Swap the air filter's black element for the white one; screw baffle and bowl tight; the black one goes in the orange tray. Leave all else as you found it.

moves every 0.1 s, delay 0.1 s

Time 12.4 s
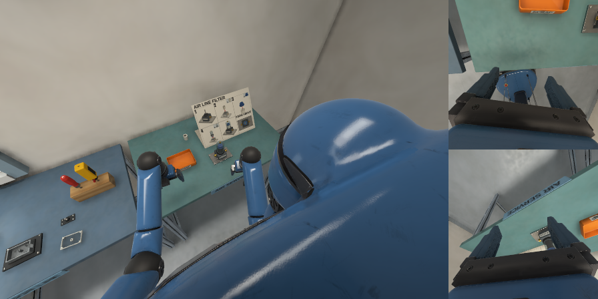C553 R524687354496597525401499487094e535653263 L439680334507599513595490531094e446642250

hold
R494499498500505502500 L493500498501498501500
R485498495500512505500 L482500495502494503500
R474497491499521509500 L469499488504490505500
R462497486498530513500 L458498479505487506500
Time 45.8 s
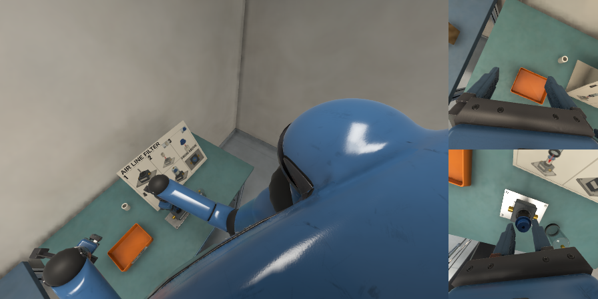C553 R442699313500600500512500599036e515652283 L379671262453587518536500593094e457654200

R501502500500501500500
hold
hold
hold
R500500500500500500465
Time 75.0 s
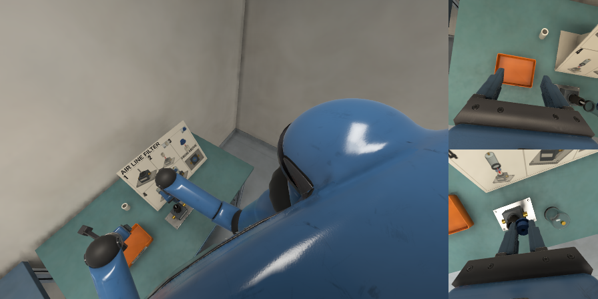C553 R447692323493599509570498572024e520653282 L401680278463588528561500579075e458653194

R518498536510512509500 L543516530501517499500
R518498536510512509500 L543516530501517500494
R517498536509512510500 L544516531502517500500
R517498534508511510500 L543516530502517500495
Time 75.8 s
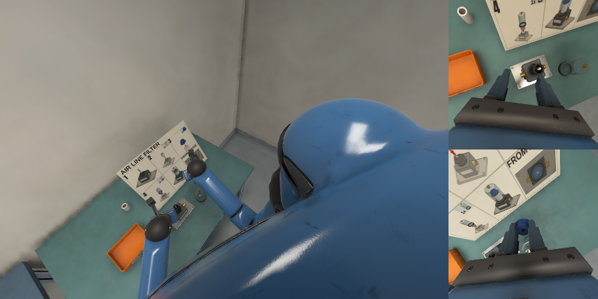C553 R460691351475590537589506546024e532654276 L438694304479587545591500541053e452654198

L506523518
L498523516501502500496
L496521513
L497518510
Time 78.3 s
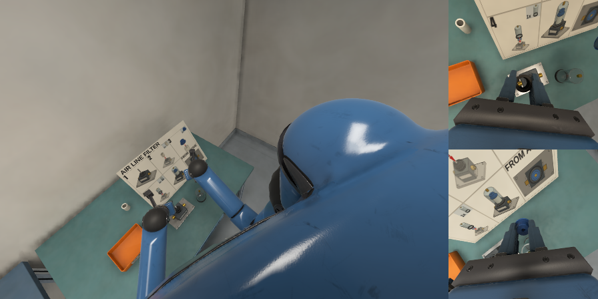C553 R460691352474589538589506545024e533654276 L432691308479587545590499544028e452654203

L458504467499485500500
L457505467499485501500
L457505468500485501500
L458506468500485501500
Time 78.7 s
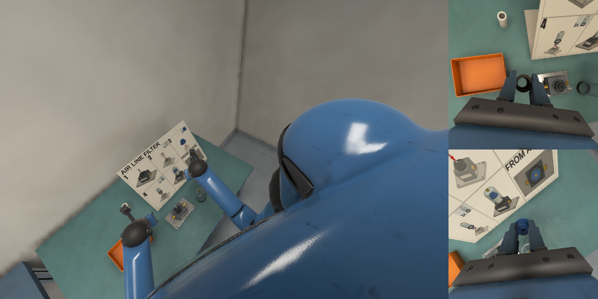C553 R460691352474589538589506545024e533654276 L413693294470587539578500562028e455654196

L460510469500485502500
L463516471500487502500
L471524477501490502500
L480530484501493501500
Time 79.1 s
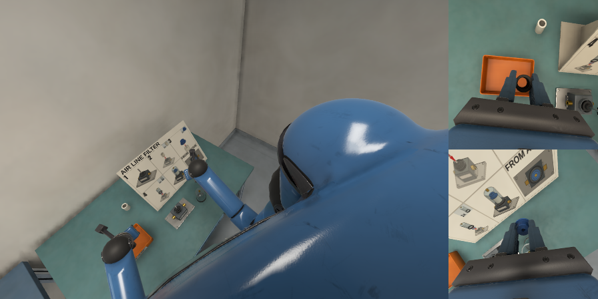C553 R460691352474589538589506545024e533654276 L396698280461587532563500577028e459653193

L489530491500496501500
L495525497500498501500
L498514499
L500504499
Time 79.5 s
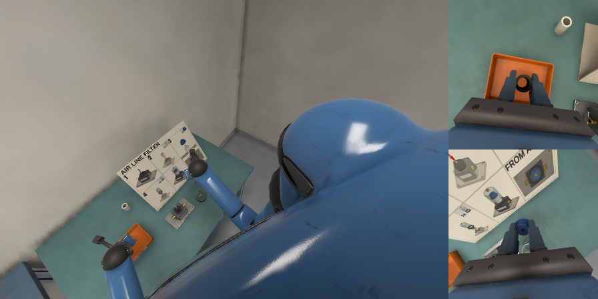C553 R460691352474589538589506545024e533654276 L390710276458586529557500582028e460653193

hold
hold
L500509500
L500518500
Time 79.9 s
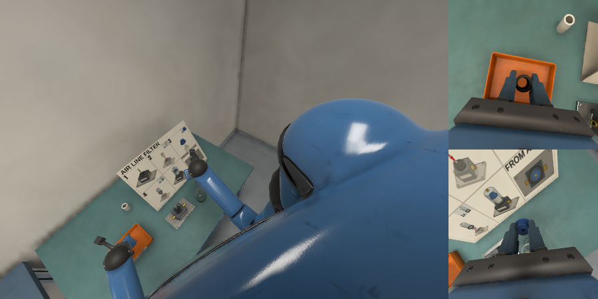C553 R460691352474589538589506545024e533654276 L390711275458586529557500582028e460653193

L500522501
L500523500
L500518500
L500511500
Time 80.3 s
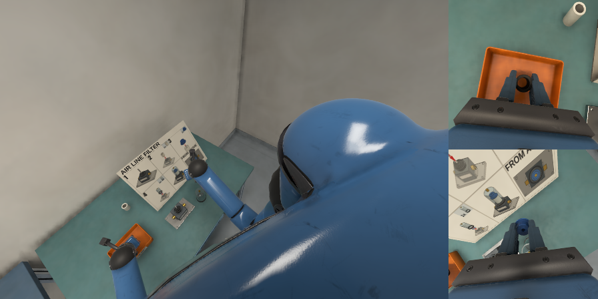C553 R460691352474589538589506545024e533654276 L390721275458586529557500582028e459653194

hold
hold
hold
L500500500500500500517
hold
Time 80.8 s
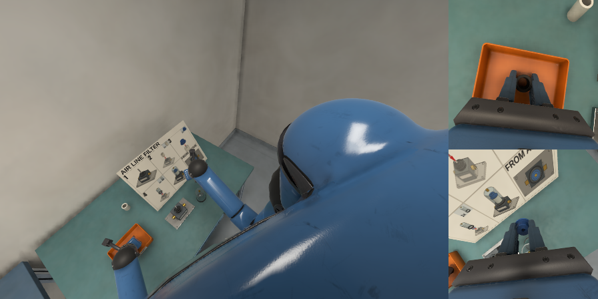C553 R460691352474589538589506545024e533654276 L389724276458586529557500582028e459653195

hold
hold
hold
hold
L501494499
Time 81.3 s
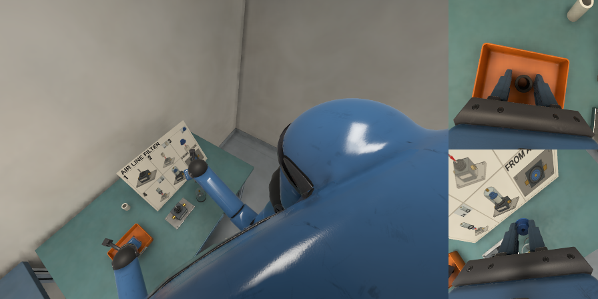C553 R460691352474589538589506545024e533654276 L389724276458586529557500582045e459653195

L503483498
L505473497
L506466498
L503469503500500500503
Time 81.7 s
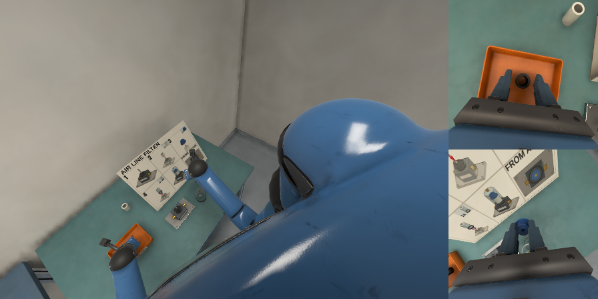C553 R461691352474589538589506545024e533654276 L391717275458586529557500582045e461653193

L497479512500501500500
L490490524500502500506
L484499536500502501500
L480504545501502501504
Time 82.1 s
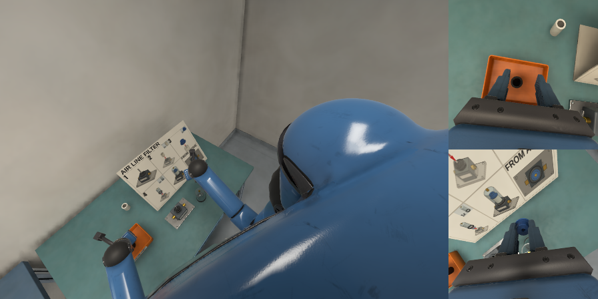C553 R460691352474589538589506545024e532654276 L389707280458586530559500581051e458653196

L479505548501503501500
L479505548501503501504
L479505548501503501500
L482504542501503501500
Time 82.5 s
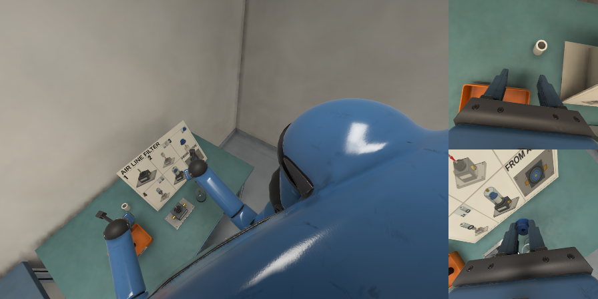C553 R461691352475589538589506545024e533654276 L380710300458585533562500579059e447653213

L486502532501502501500
L491501520501501501500
L497500508
L500500501501501500503
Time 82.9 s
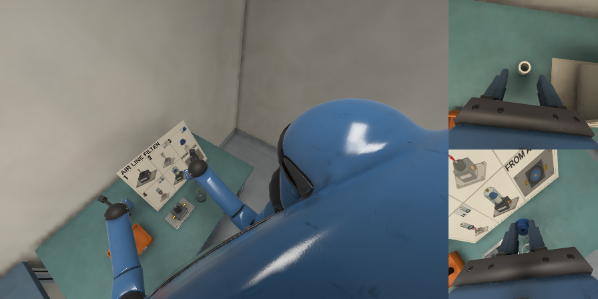C553 R461691352474589538589506545024e533654276 L374711315458584535564501577059e439650227

hold
L500499499500500500500
hold
hold
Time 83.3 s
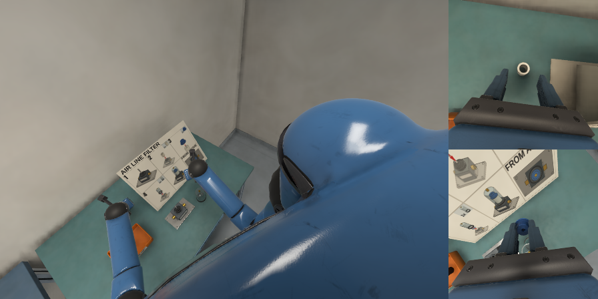C553 R460691352474589538589506545024e533654276 L374711316458584535564500576059e439650227

hold
hold
hold
L497508503500500500494
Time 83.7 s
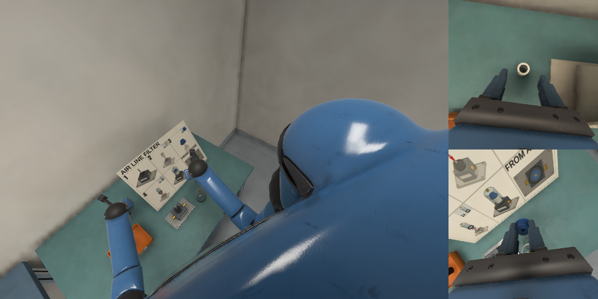C553 R460691352474589538589506545024e533654276 L374711316458584535564500577062e439650227

L493517506500500500488
L489521508
L488522509500500500493
L490520509
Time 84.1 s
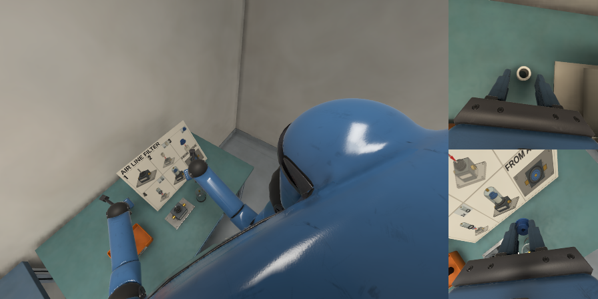C553 R460691352474589538589506545024e533654276 L370718318458584535564500577046e436648231

L492517507
L495509504
L499502501
hold
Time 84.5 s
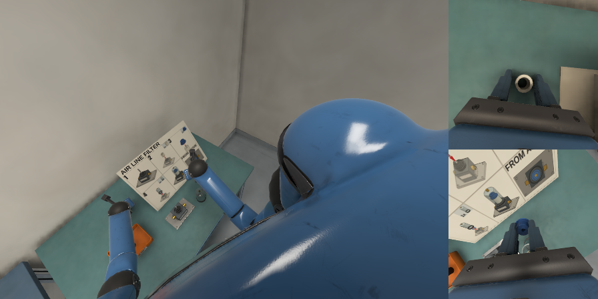C553 R461691352474589538589506545024e533654276 L367725321458584535564500577046e431645238

hold
L500500500500500500460
L500500500500500500460
L500500500500500500460
hold
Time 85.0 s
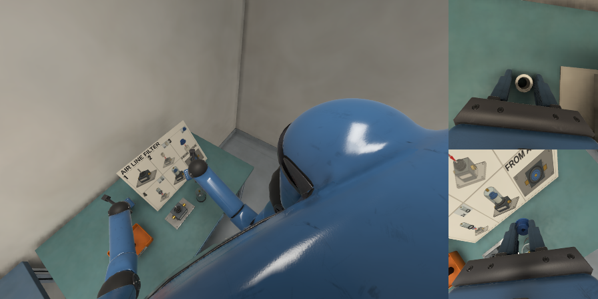C553 R460691352474589538589506545024e533654276 L367725321458584535564500577046e431645238

L500499499500500500468
hold
L501498500
L502491499
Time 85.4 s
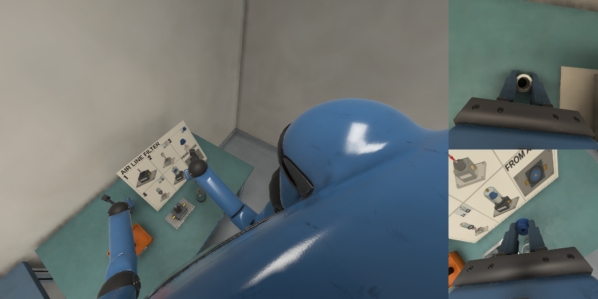C553 R460691352474589538589506545024e533654276 L367725321458584535564500577028e431645238

L505481497
L510473494
L515471490500501500500
L523475486500503500500
